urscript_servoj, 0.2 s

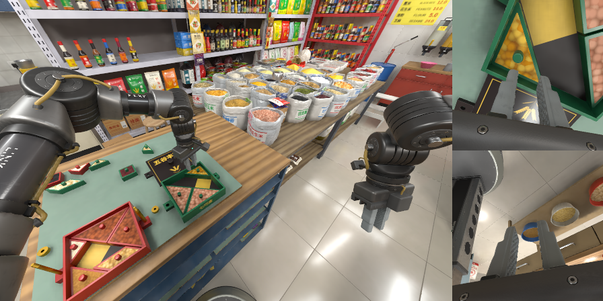R joints 133 51 -132 135 -80 35 151, 301 -380 170, -40 -7 -91, 18 -98 0, 24. L joints 106 14 -117 84 -69 18 33, 584 151 91, 0 0 -100, -81 58 0, 24. Torso joints 748. Base. Camera 134 -1 572, 75 0 -66, 0 -100 0
servoj([2.3170, 0.8943, -2.2993, 2.3508, -1.3902, 0.6165, 2.6369]) # right
rq_move(198) # right
servoj([1.8502, 0.2490, -2.0420, 1.4611, -1.1985, 0.3103, 0.5832]) # left
rq_move(199) # left
set_torso([0.748])
set_base([0.000, 0.000, 0.0000])

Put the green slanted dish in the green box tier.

servoj([2.3213, 0.8942, -2.2983, 2.3515, -1.3920, 0.6207, 2.6366]) # right
servoj([1.8800, 0.3628, -2.0824, 1.5400, -1.1796, 0.3008, 0.5391]) # left
set_torso([0.747])
set_base([0.000, 0.000, 0.0002])
